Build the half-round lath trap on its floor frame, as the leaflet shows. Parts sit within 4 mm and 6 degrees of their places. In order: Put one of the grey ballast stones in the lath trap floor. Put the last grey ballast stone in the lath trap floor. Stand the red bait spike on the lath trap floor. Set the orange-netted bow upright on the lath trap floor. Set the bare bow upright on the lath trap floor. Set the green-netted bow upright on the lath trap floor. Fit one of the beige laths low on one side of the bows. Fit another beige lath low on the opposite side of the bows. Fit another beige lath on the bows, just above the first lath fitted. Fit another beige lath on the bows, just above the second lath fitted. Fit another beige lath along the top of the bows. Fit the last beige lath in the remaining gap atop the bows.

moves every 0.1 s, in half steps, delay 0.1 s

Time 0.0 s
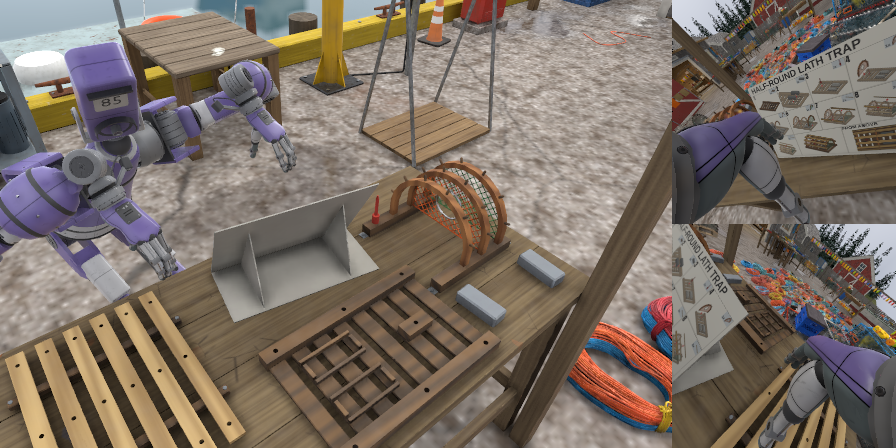C540 R407678434500600500584500446096t515488623i521606624m504606625r487607622e326664416 L458679532500600500415500553096t515512623i521394624m504394625r487393622e443664613

hold
R500496500 L500496500
R499486502e508500499 L499486502e506500492
R499472502e511492499 L499472502e509496489
R500460500e510480500 L500462500e507484488
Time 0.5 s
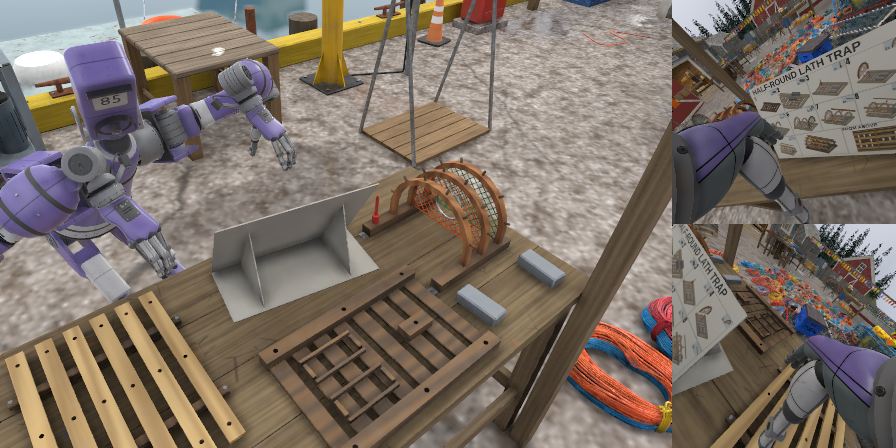C540 R407675434500600500584500446096t515488623i521606624m504606625r487607622e327663416 L458677532500600500415500553096t515512623i521394624m504394625r487393622e444664612

R500450500e513472503 L500452500e508478484
R499446502498500499500e513468503 L498444499e508474481
R500452500e509468505 L500450500e506470487
R500456500e505466504 L500456500e502468491
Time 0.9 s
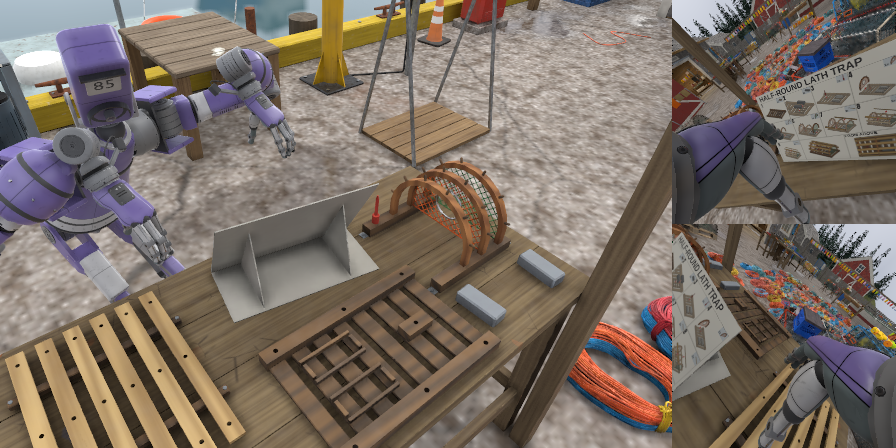C540 R407666434501600500584499446096t515488623i521606624m504606625r487607622e330658416 L458668532500600500416500553096t515512623i521394624m504394625r487393622e446660609

R500458500e505464504 L500458500498500499500e501470493
R500456500e503464503 L500458500e501468493
R500452500e505460504 L500452500e502464491
R500454500e503460505 L500454500e502462491
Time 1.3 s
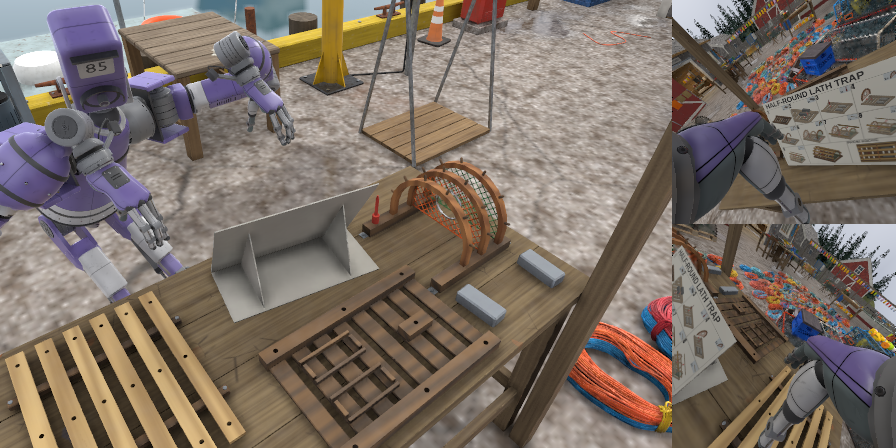C540 R407656434501600499584499446096t515488623i521606624m504606625r487607622e331651417 L458657532500600499415501553096t515512623i521394624m504394625r487393622e446653607

R500454500e503460505 L500454500e503464490
R501456498e502460504 L500456500e500464490
R501454498e503460505 L500454500e503464490
R500460500e502464504 L500460500e501466493
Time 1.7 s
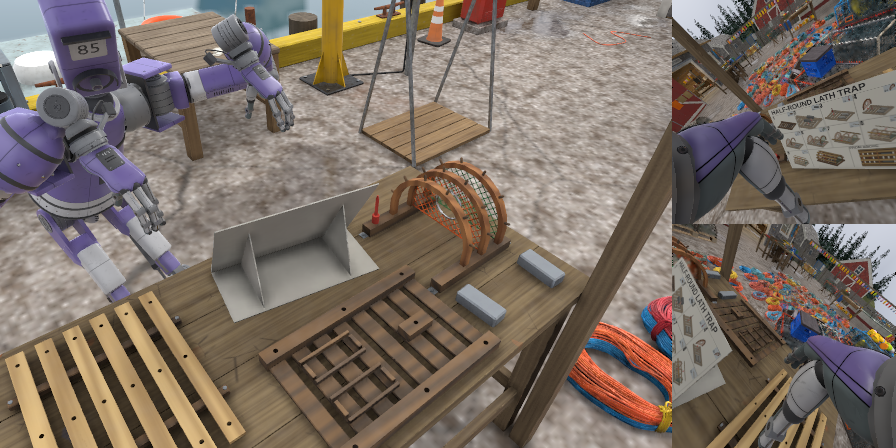C540 R407646434501600499584499446096t515488623i521606624m504606625r487607622e331642418 L458648532500600499415501553096t515512623i521394624m504394625r487393622e446646605

R500462500e500466503 L500462500e501470493
R500462500e502466504 L500462500e499470489
R500464500e500464503 L501464498e499472492
R501478498502500501500e497472503 L501476498502500501500e499478492
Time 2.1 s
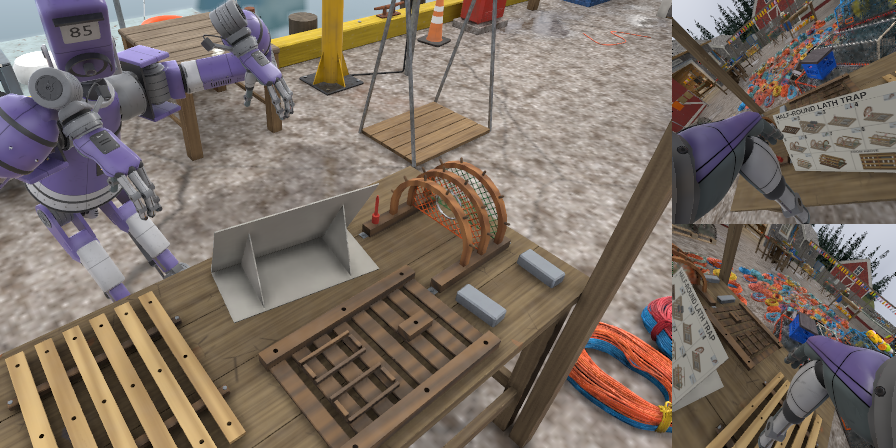C540 R407637434501600499584499446096t515488623i521606624m504606625r487607622e332635419 L458639532500600499415501553096t515512623i521394624m504394625r487393622e446639604

R501492498 Le501494493
L503500500
hold
L500498500
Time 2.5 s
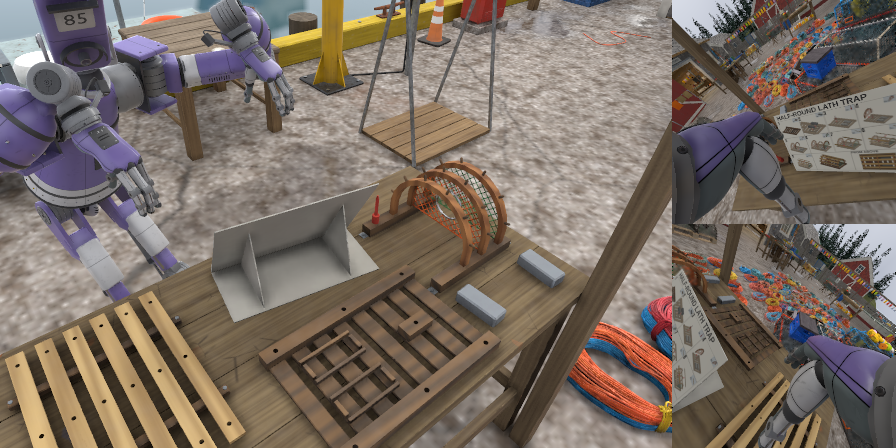C540 R407636434500600500584500446096t515488623i521606624m504606625r487607622e331631419 L458638532500600500416500554096t515512623i521394624m504394625r487393622e446637602

hold
hold
R502500501
R505500504503500500500
R508504509505498497500
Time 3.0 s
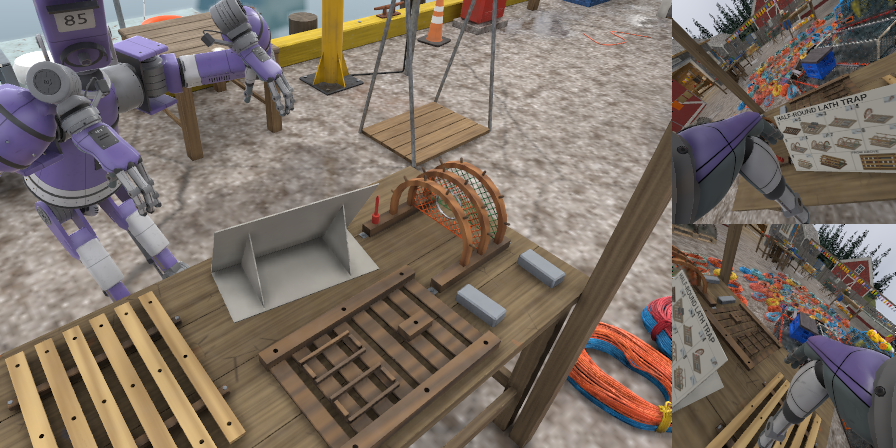C540 R407636434500600500584500446096t515488623i521606624m504606625r487607622e331631419 L458638532500600500415500553096t515512623i521394624m504394625r487393622e446637602

R514506514509496495500
R519508521515496491500e496502499
R524510530519496490500e493496499
R527510537523496488500e491502498
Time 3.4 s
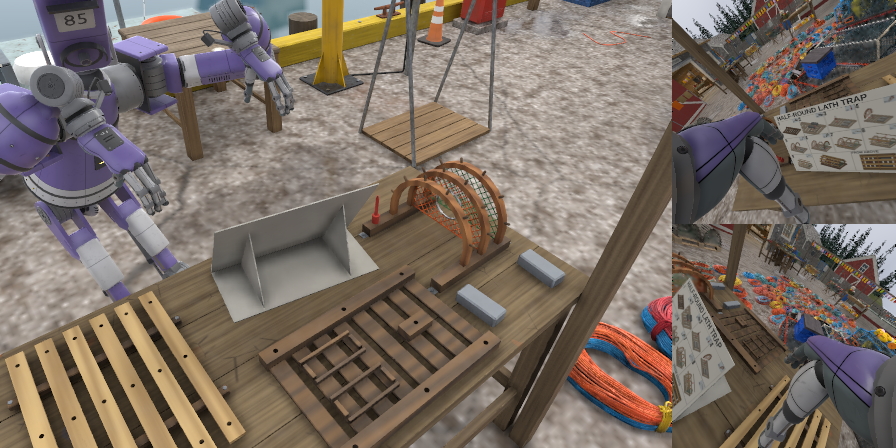C540 R410637437504600507586500448096t515488623i521606624m504606625r487607622e332632419 L458637532500600500415500553096t515512623i521394624m504394625r487393622e446637602

R530512542530496486500e491504498
R531512548535496485500e488502498
R531508554541498484500e488502498
R533504558549498484500e488504498
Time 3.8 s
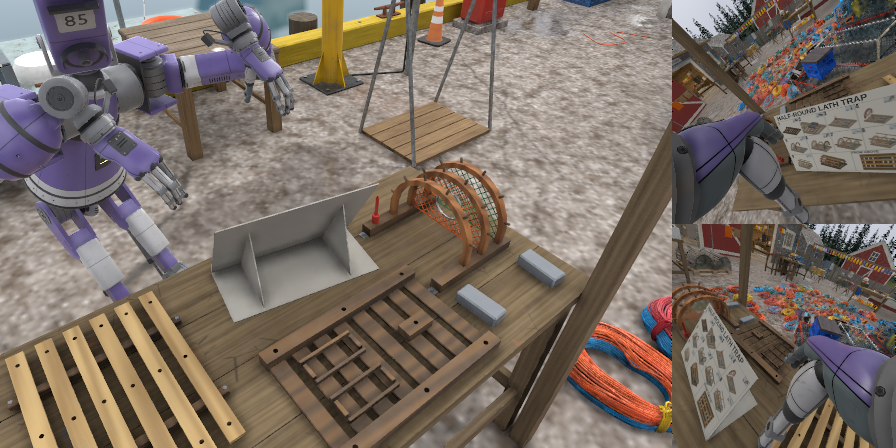C540 R416640447512596526587502451096t515488623i521606624m504606625r487607622e330632419 L458637532500600500415500553096t515512623i521394624m504394625r487393622e446637602

R533500561557500484500e487510497
R532492559562504484500e484508497
R530484555567508485500e481504498
R529474550574510485500e481508498
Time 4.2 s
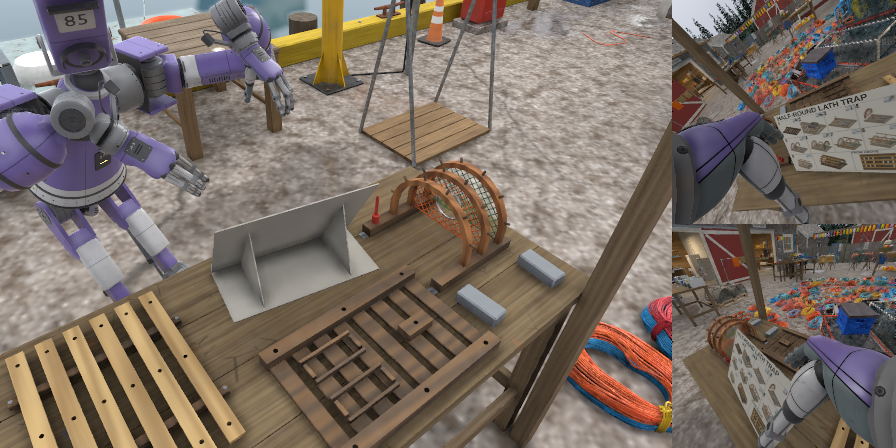C540 R423639460522577560588511453096t515488623i521606624m504606625r487607622e328633418 L458638532500600500415500553096t515512623i521394624m504394625r487393622e446637602

R527466540580514488500e481510498
R528456526588518490500e483506499
R531442510599522493500e483502499
R531430487606526496500e486506499
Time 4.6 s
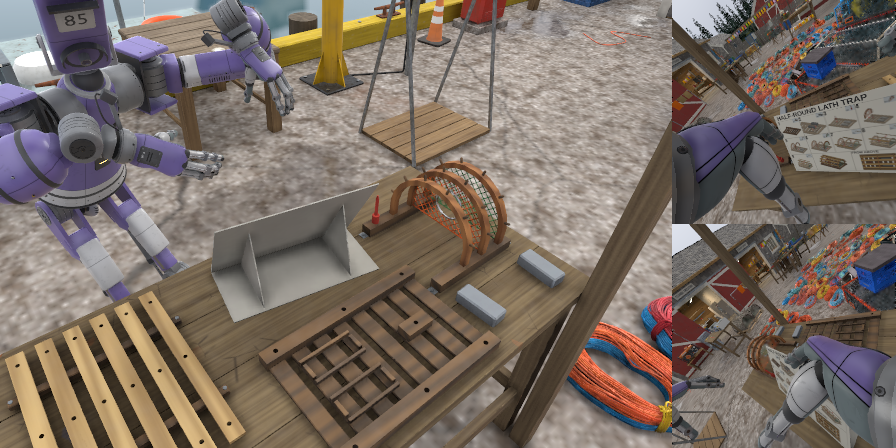C540 R429632469533539586585526455096t515488623i521606624m504606625r487607622e324635418 L458638532500600500415500553096t515512623i521394624m504394625r487393622e446637602

R533426460615530498500e490506500
R536426431624532500500e490500500
R534430401634534503500
R531440376646534505500
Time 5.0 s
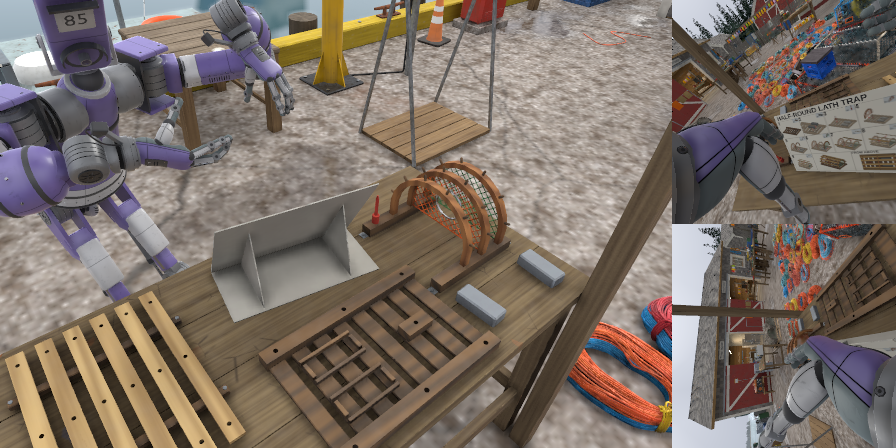C540 R437613463552460575578557476096t515488623i521606624m504606625r487607622e322635418 L458637532500600500416500553096t515512623i521394624m504394625r487393622e446637602

R527454362653530506500
R523468361657524504500e513490500
R517486372653518499500e517482501
R512504391647514493500e519480502
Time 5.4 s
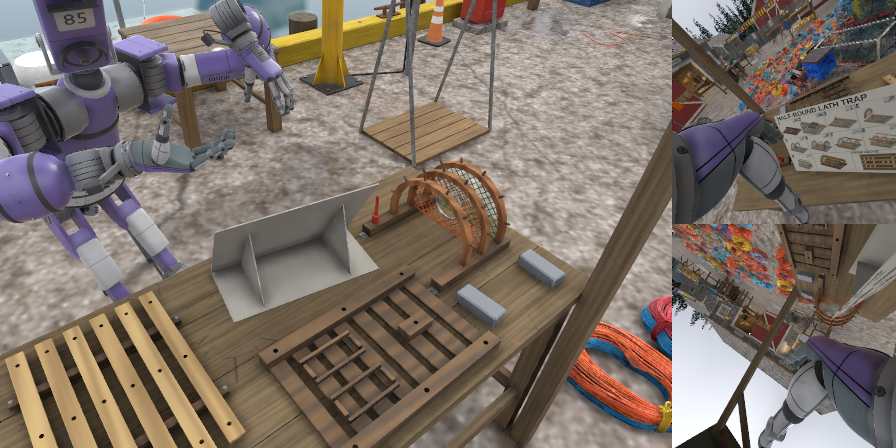C540 R444601432563423491576559528096t515488623i521606624m504606625r487607622e323634418 L458637532500600500415500553096t515512623i521394624m504394625r487393622e446637602

R507516403645516489500e522478502
R503536420637516487500e522480502
R499550435631520485500e519480505 Le501502496
R495554449626522484500e521476506
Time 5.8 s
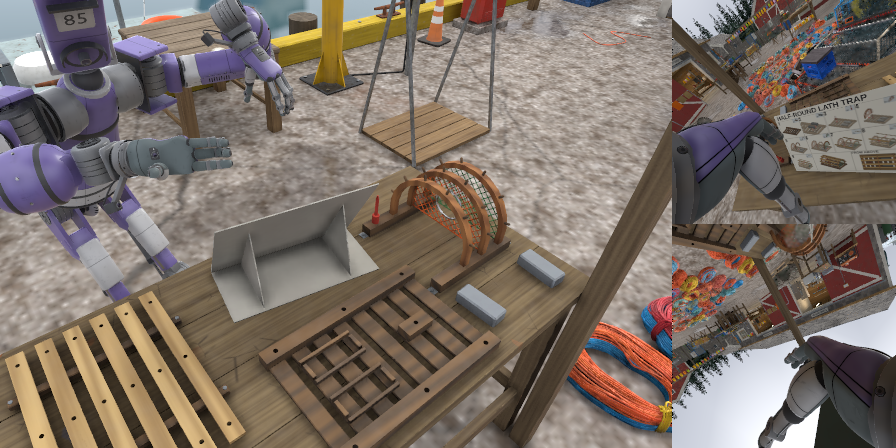C540 R445607408554467423583506555096t515488623i521606624m504606625r487607622e327630419 L458637532500600500416500553096t515512623i521394624m504394625r487393622e446637602

R492562465619526484500e521478506
R487556481608530482500e516482505
R484560492602532482500e516484505
R483556502592534485500e513482506
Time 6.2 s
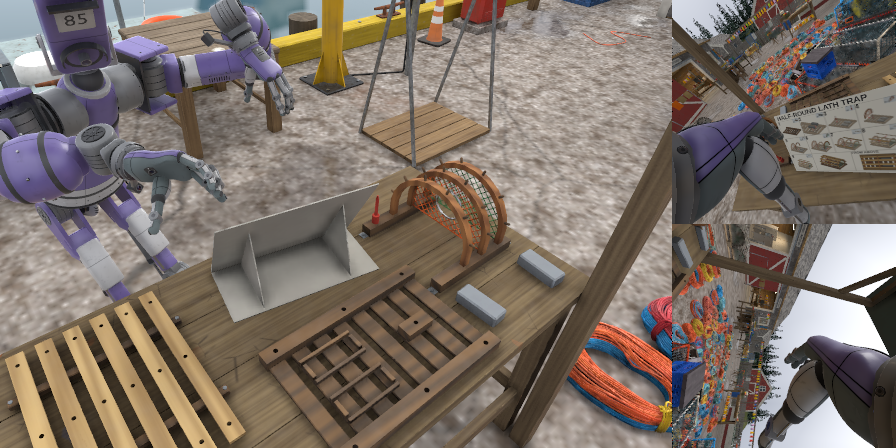C540 R443621400538534414588459523096t515488623i521606624m504606625r487607622e330626420 L458637532500600500415500553096t515512623i521394624m504394625r487393622e446637602

R481550508584536489500e515478507
R480546512574536491500e513484506
R480536518564534491500e513486506
R482532519555532493500e509488505
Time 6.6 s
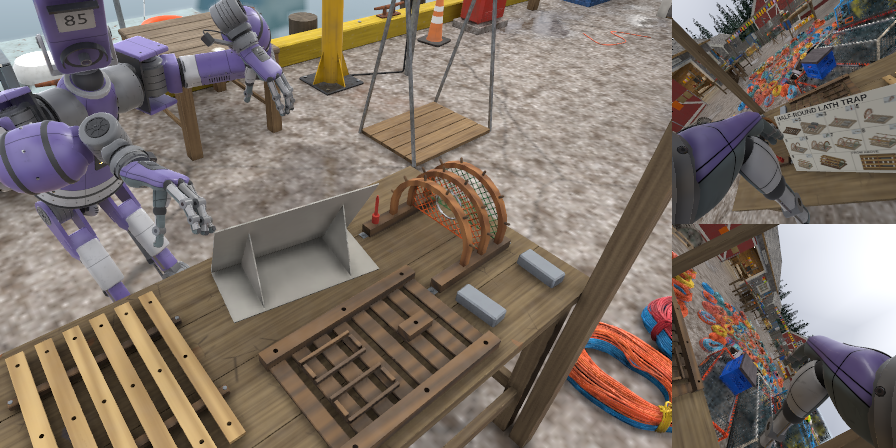C540 R438634402525577442583452472096t515488623i521606624m504606625r487607622e333623421 L458637532500600500415500553096t515512623i521394624m504394625r487393622e446637602

R482528519548528495500e509488505
R485522519540526499500e507492504
R486518517531522500500e507492504
R489512514524518499500e505490504
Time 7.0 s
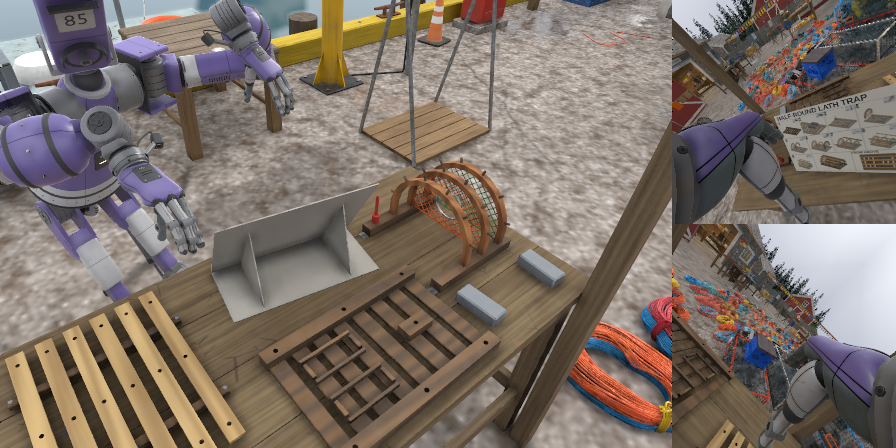C540 R434640407519593467572464440096t515488623i521606624m504606625r487607622e335621422 L458637532500600500416500553096t515512623i521394624m504394625r487393622e446637602

R491508508517512498500
R495504506510508500500
hold
hold
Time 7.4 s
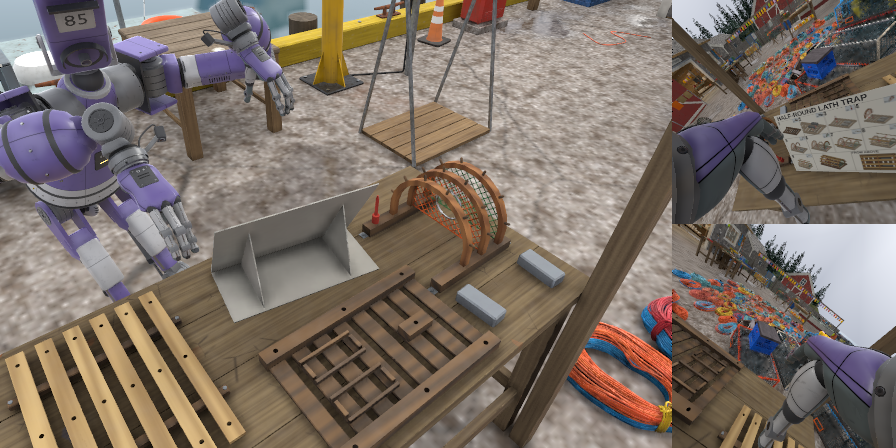C540 R432642410517596478565473429096t515488623i521606624m504606625r487607622e335620422 L458637532500600500415500553096t515512623i521394624m504394625r487393622e446637602

R500500500
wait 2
B501501500
B503503499
B506506497
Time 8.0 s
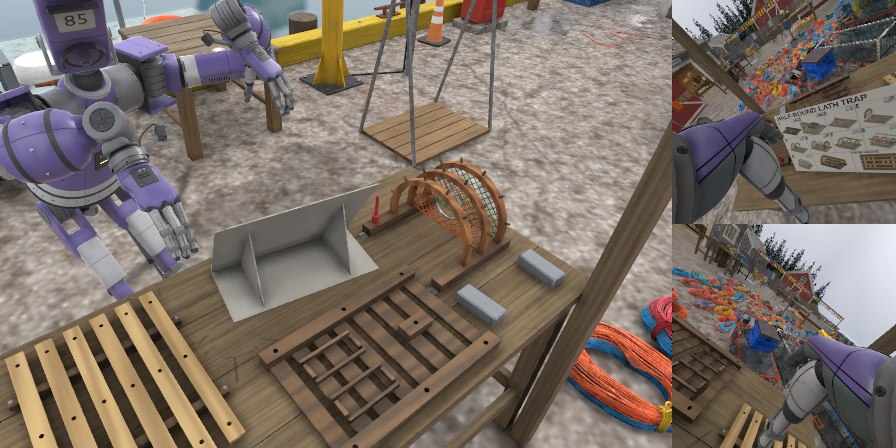C540 R432642410516596478564473428096t515488623i521606624m504606625r487607622e336619422 L458637532500600500415500553096t515512623i521394624m504394625r487393622e446637602

B510510495
B513513494
B516516494
B518519493
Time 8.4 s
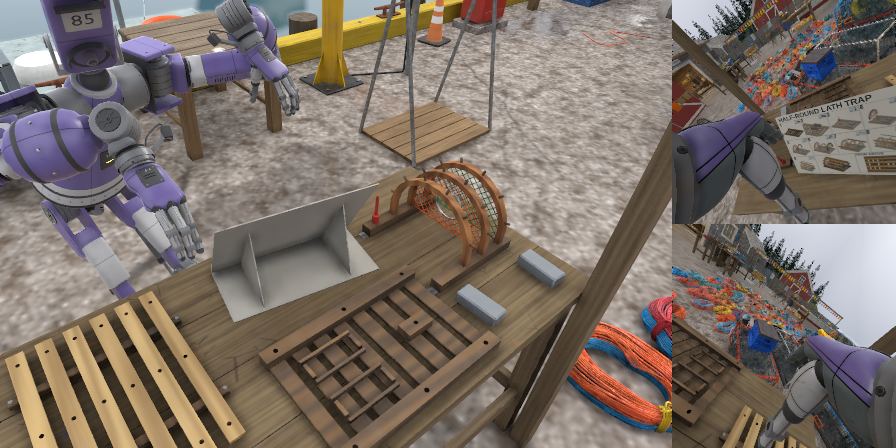C540 R435642410516596478564473428096t515488623i521606624m504606625r487607622e339619423 L463637531500600500416500554096t515512623i521394624m504394625r487393622e452637602

B521522491
B523524490
B526527489
B529530488
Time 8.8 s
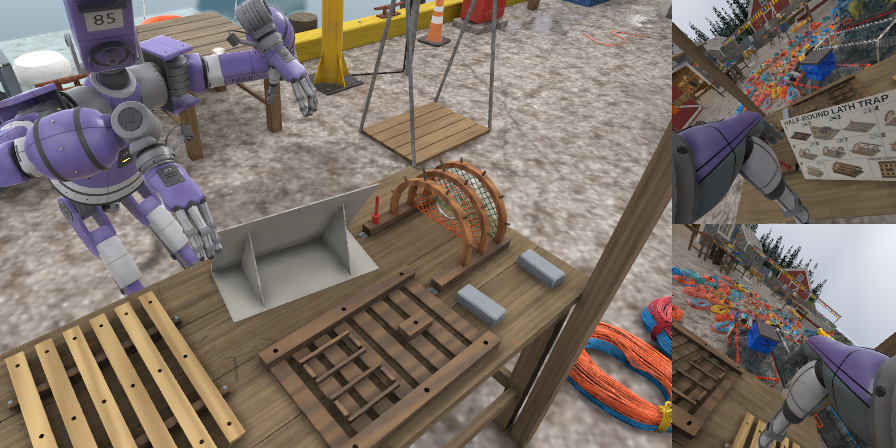C540 R444642410515596478562473426096t515488623i521606624m504606625r487607622e348619426 L474637531500600500417500556096t515512623i521394624m504394625r487393622e465637602

B531532486
B532532486
B535535485
B536536485
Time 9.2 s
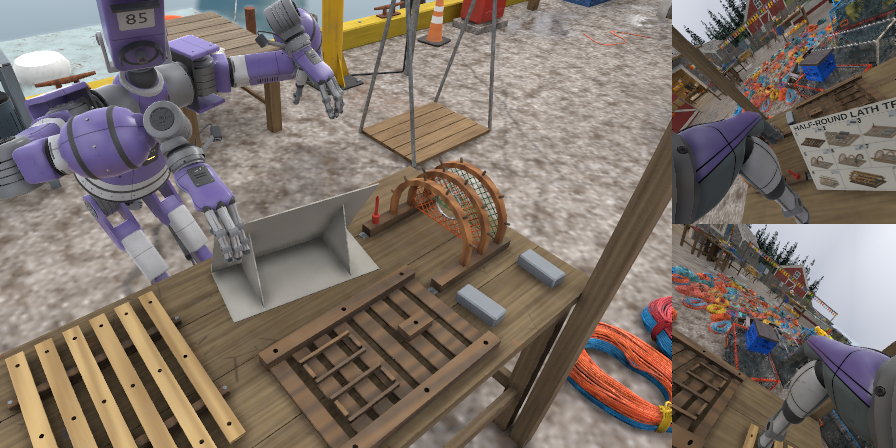C540 R455642410515596477560473424096t515488623i521606624m504606625r487607622e361619429 L489637530500600500419500559096t515512623i521394624m504394625r487393622e484637600

B537537484
B538538484
B539540483
B540541483
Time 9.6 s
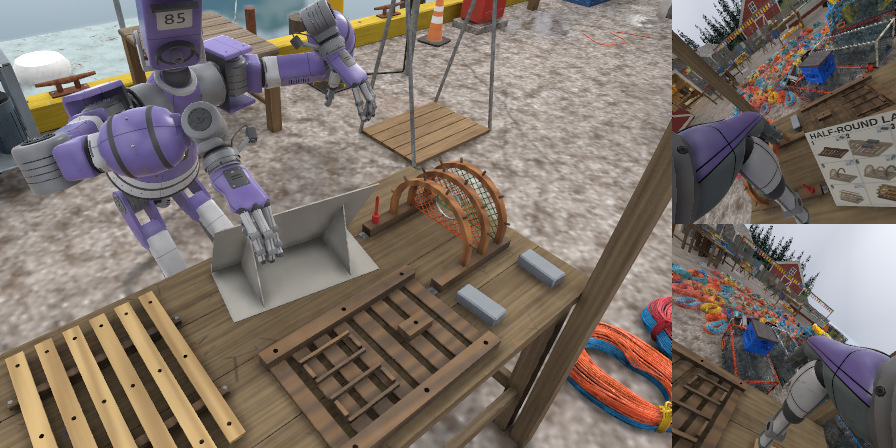C540 R471642409514596477556473421096t515488623i521606624m504606625r487607622e377619433 L512637527500600500422500563096t515512623i521394624m504394625r487393622e508637598

B540541483
B541542483
B540541483
B540540483
